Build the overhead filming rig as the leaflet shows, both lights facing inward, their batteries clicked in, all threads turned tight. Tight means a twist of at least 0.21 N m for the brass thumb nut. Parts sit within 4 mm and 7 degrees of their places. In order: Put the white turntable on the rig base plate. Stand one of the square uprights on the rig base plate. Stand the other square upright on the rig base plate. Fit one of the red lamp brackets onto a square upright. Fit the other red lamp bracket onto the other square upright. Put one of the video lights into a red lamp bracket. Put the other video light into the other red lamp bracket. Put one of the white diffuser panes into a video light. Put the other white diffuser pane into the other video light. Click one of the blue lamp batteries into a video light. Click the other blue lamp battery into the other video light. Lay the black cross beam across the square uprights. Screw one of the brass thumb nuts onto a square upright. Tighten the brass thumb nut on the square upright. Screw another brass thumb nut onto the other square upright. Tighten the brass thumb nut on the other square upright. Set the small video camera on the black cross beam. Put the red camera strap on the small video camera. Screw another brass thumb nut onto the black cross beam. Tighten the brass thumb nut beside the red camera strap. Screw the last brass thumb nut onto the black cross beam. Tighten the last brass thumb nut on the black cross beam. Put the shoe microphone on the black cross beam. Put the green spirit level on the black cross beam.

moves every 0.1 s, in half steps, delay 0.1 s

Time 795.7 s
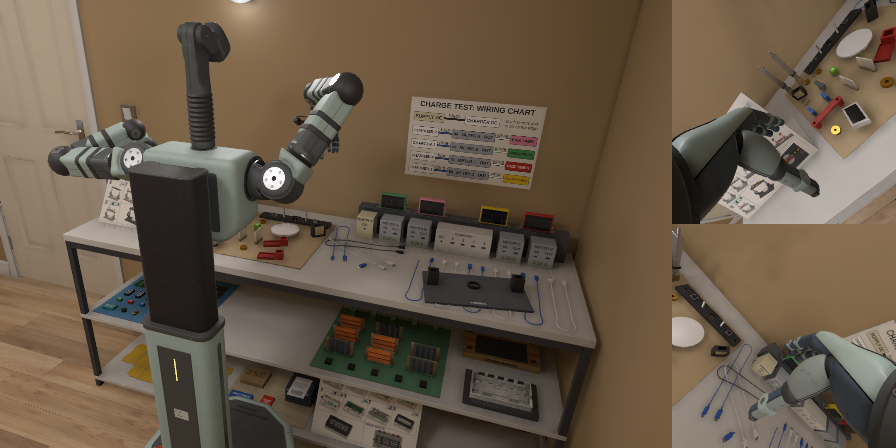C524 R492611658500600499531501595081t513490603i518589604m503590605r489590602e505543571 L354648658500600500468500405081t513510603i518411604m503411605r489410602e293609601

L418540448e488576373
L404550437e498568342
L403554435502500499500e513532335
L414562435e522500341
L422572437e533492363
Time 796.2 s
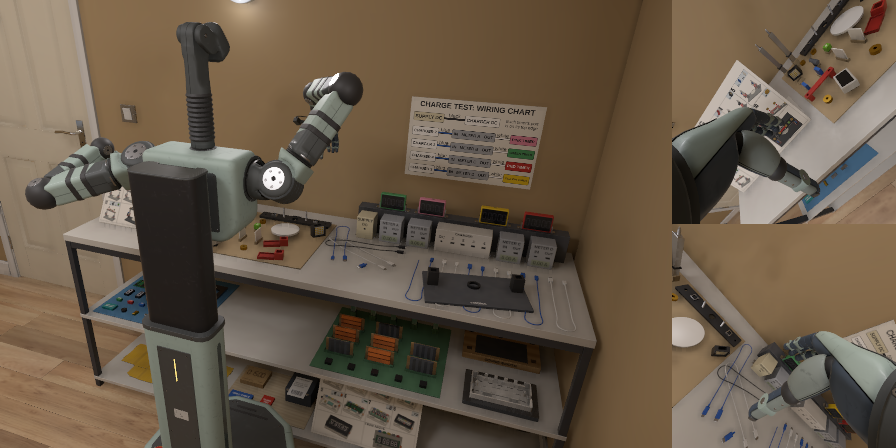C524 R492610658500600499531501595081t513490603i518589604m503590605r489590602e505543571 L332660644501600500469500405081t513510603i518411604m503411605r489410602e293622570

L440586442e540502393
L456602444e538496416
L478610449e523478441
L495614452e510474469
L514616460502500499500e497482495
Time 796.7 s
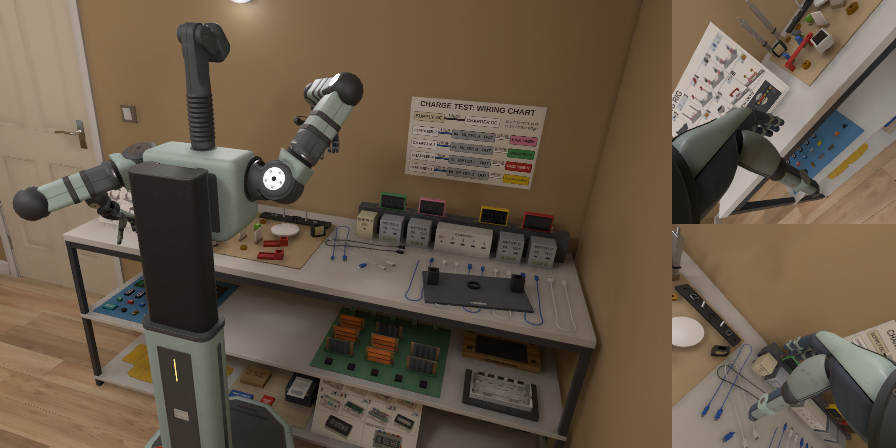C524 R492611658500600499531501595081t513490603i518589604m503590605r489590602e505543571 L320686630500600499468499405081t513510603i518411604m503410605r489410602e301619543

L528618465e487494519
L538616469e483512539
L544616472e484532550
L545616474502498499500e490550558
L544616472e501564555
